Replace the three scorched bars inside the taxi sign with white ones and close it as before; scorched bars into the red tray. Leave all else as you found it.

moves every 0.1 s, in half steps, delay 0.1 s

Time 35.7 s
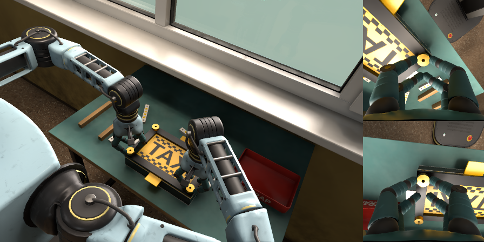C546 R523662346500600499406500535019t519482630i519518631m481509627r481491627e537607271 L474662376500600500406500466019t518517630i519482631m481494626r481505626e409604417

R474496497500354500500t500527486i500462475m500477484r500523484 L483498481500354500500t500486494i500523489m500510495r500490495
R475496491500354500500t499524488i500466479m500481487r500520487 L487498479500354500500t500487495i500522490r500490495
R478496485500354500500t499522490i500468482m500483490r500517490 L492498477500354500500t500486494i500524489m500511494r500489494
R480496482499356502500t500521491i500470484m500485491r500516491 L495498476500354500500t500485494i500525488m500512494r500488493
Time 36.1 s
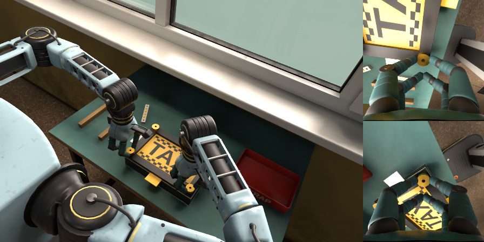C546 R520662346500600500414500449018t519483630i519517630m481505626r481495626e538608272 L471662373500600500467500406019t518517630i519482631m481494626r481505626e408605417

R484498479499356502500t500520492i500471485m500486492r500515492 L501498478500354500500
R490498478499354502500i500472485m500487492r500514492 L506498478501354498500
R495496476500354500500t500519492i500473486m500487493r500513493 L509498480501354498500
R499496477500354500500t500518493i500474487m500488494r500512494 L514498483501354498500
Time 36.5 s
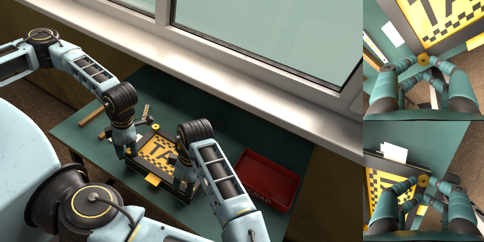C546 R517662343500600500484500401018t519483630i519518631m481505626r481494626e537607269 L472662370499600500552501415019t518517630i519482631m481494626r481505626e411605415

R504498477500354500500m500489494r500511494 L517498487499354497500e516496488
R509498480500354500500t499517493i500475488 L518498492499354497500e516492488
R514496483500354500500t499516493m500490494r500510494e491494479 L520496497498354499500e515494490
R517496487500354500500t499516494i500476489m500491495r500509495 L520496502500354500500
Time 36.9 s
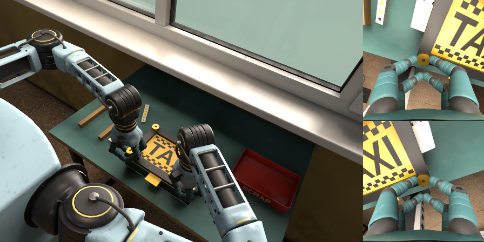C546 R518662339500600500567500426019t519483630i519518631m481505626r481494626e535607264 L475663368500600500599500487019t518517630i519482630m481494627r481505626e414604413

R518498492500354500500 L519496506500354500500i500525488m500513493r500487493
R519498495500354500500t500516494i500476488 L515498511501354498500
R521496500500354500500 L513498514501354498500
R519496506500354500500 L508496518501354498500
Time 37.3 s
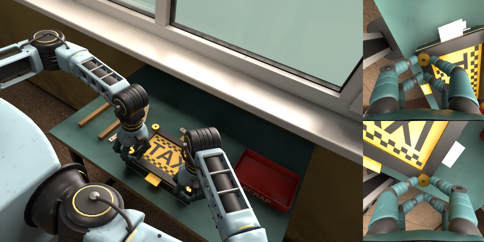C546 R522662337500600500600500505019t518483630i519518631m481505626r481494626e534606262 L479662369500600500573500568019t518518630i519482630m481494626r481505626e416604412

R516498512500354500500 L504496521500354500500t500483493i500526487m500514492r500486492
R514498515500354500500 L500496521500354500500
R510496519500354500500 L494496522500354500500
R505496519500362500500 L491496520501362498500
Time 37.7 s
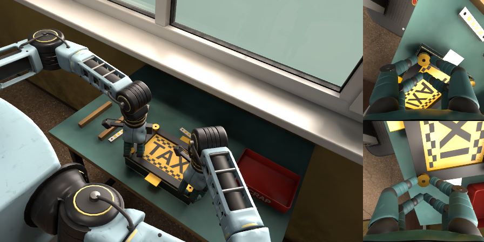C546 R525662339500600500559500580019t519483630i519518630m481505626r481494626e534606263 L480662372500600500493500600019t518518630i519483630m481494626r481505626e415604412

R501498514500404500500 L492496514501404498500
R499498506501450498500 L494498506500450500500
Re501492505
hold
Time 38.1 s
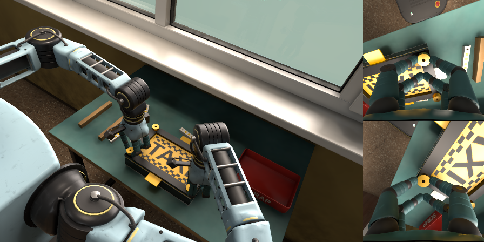C546 R526662342500600500500500600019t519483630i519518630m481505626r481494626e536608266 L479662375500600500435500576019t518518630i519483630m481494626r481505626e413603414

hold
Rt500515494i499477489
hold
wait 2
R498496499500502500500t500508498i500488496m500496498r500504498 L498496499500502500500t500491497i500514495m500507496r500493496
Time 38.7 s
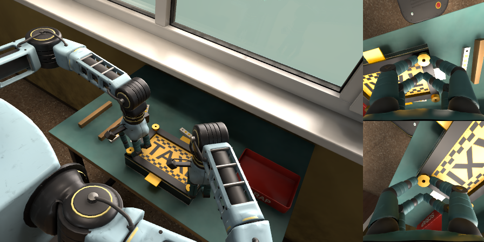C546 R526662342500600500498500600019t519483630i519518630m481505626r481494626e536607266 L479662375500600500434500575019t518518630i519483630m481494626r481505626e413603414

R498494499500506500500t499500500i500501500m500501500r500501500 L498494499500504500500t499500500i500499500m500499500r500499500
R498494499500510500500t500498500i500502500m500502500r500498500 L498494499500510500500t500502500i500498500m500498500r500502500
R498494496500522500500t500496500i500504500m500504500r500496500 L499492497500522500500t500504500i500496500m500496500r500504500
R496494491500560500500t500493500i500507500m500511502r500489502 L503494490500562500500t501507500i500494500m500490502r500512502
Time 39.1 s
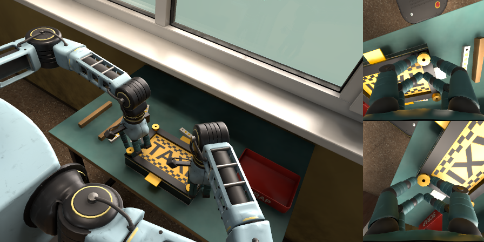C546 R526662342500600500503500600024t518480631i519521631m481508627r481493626e536607266 L479662375500600500437500578024t518520631i519480631m481492627r481507627e413603414

R491496483500602500500t500493500i500506500m500513503r500487503 L504498484500602500500i500494500m500487503r500514503
R489498480500632500500t500497500i500502500m500513503r500487503 L503500479500632500500t500502500i500496500m500488503r500513503
R484500479500642500500m500509503r500491503 L499500477500642500500m500491502r500509502
R481498485500646500500m500506502r500494502 L493498475500644500500r500506501
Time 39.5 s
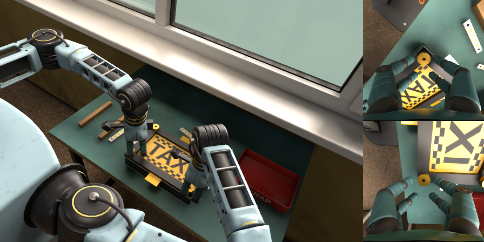C546 R525661339500600500559500581035t518474631i519526631m481521629r481479629e535606264 L480661372500600500493500600035t518526631i519475631m481479630r481520630e415603413

R476498489501646498500 L490498478500646500500m500496501r500504501
R476498493501646498500 L485498482500646500500
R474498497500646500500 L481500485500646500500
R476498502500646500500m500501500r500499500 L477500487500644500500
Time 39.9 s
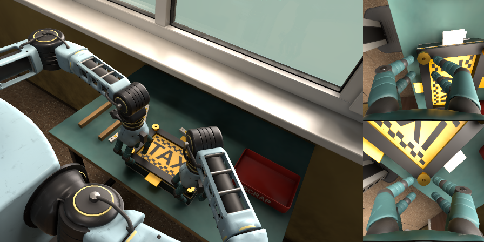C546 R522661337500600500600500505034t518475631i519525631m481525631r481475631e534606262 L479661369500600500573500568035t518525631i519474631m481475631r481525631e416603412

R475500507500646500500 L475500491500644500500
R479500513500646500500 L474498497500646500500
R481498517501646498500 L476498502500646500500
R486498520501646498500 L477498508499646502500
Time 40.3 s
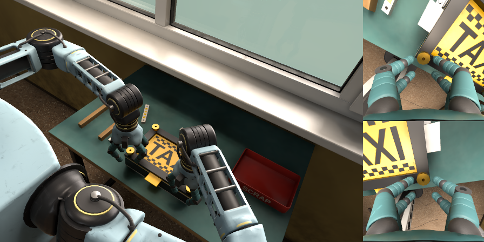C546 R518661339500600500567500426034t518475631i519525631m481525631r481475631e535607264 L475661367500600501599500487035t518525631i519474631m481475631r481525631e414603413

R490498522500646500500e512504528 L479500513499644502500
R494500522500646500500e511502529 L479500516500646500500
R501498523500646500500 L485500519500646500500
R507498520500646500500 L490500522500646500500
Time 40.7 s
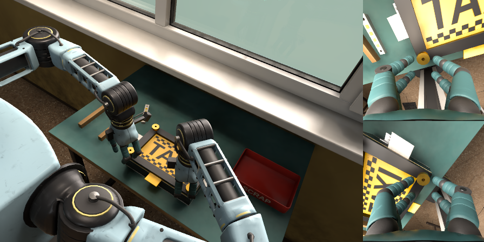C546 R517661343500600500484500401034t518475631i519525631m481526631r481475631e536608268 L472661370500600500552500415035t518525631i519474631m481475631r481525631e411604415

R511498518500646500500 L494498522500644500500
R513500514501644498500 L500498521500644500500
R516498512499644497500 L504498521500646500500
R518498508501646498500 L510500519500646500500
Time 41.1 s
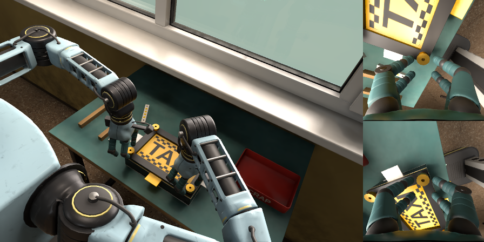C546 R519661346500600500414500450034t518475631i519525631m481526631r481475631e537609271 L471661373500600500467500405035t518525631i519474631m481475631r481525631e408604417

R521498503500646500500 L513500517500646500500
R521500496500646500500 L516500512500646500500
R521502491500646500500 L519500506500646500500
R517502487501646498500 L520502502500646500500
